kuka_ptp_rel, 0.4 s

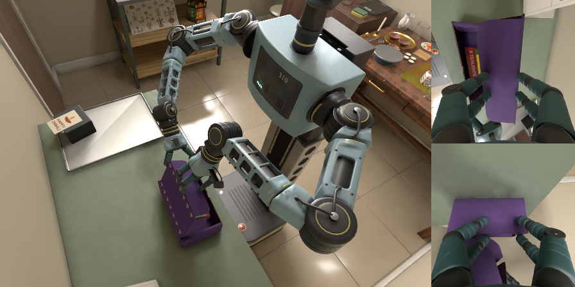R joints 52 50 -85 104 -78 33 33, 412 -32 872, 5 77 -64, -100 6 0, 45, tips 18 -31 131, 19 31 131, -19 31 131, -19 -32 131. L joints 86 43 -94 128 -121 83 82, 441 96 1002, 42 -3 -90, 90 -7 43, 43, tips 19 30 131, 19 -30 131, -19 -29 131, -19 29 131. Torso joints 751. Base. Camera 596 433 1723, -33 -49 -81, -87 48 7

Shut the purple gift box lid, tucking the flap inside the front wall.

R: PTP_REL {A1 0.03, A2 -0.35, A3 -0.01, A4 -0.65, A5 0.09, A6 0.24, A7 -0.22}
R: GRIP(45.6)
L: PTP_REL {A1 -4.74, A2 -0.17, A3 -3.92, A4 0.67, A5 -7.29, A6 -2.02, A7 3.37}
L: GRIP(44.1)
L: SET_index({index_x 0.0, index_y 1.5, index_z -0.1})
